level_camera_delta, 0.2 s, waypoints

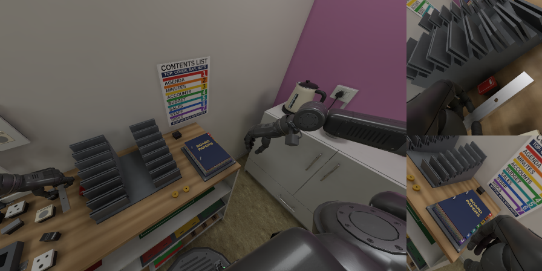R 204 405 363, 0 100 0, -81 0 58, 13, tips 15 33 124, 21 61 125, 4 61 126, -13 61 121, -27 63 109. L -569 539 262, -12 98 12, -70 0 -71, 7, tips 18 -31 107, 18 -62 108, 6 -45 63, -10 -42 56, -22 -42 51. Base. Camera 578, 0 67 74, 100 -1 0

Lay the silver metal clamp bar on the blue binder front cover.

R500500500500500500499t500500500i500500500m500500500r500500500l500499500 L508471503500500500493t500493497i501508496m500500500r500500500l501501501 B500500500
